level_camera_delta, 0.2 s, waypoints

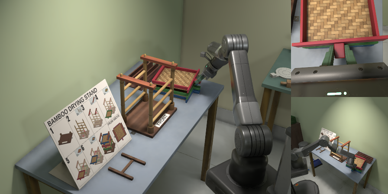R 292 1166 1835, -54 81 22, 37 0 93, 26. Base. Camera 1253, 0 57 82, 100 1 0

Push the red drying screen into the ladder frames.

R516479487500501501474 B500500500
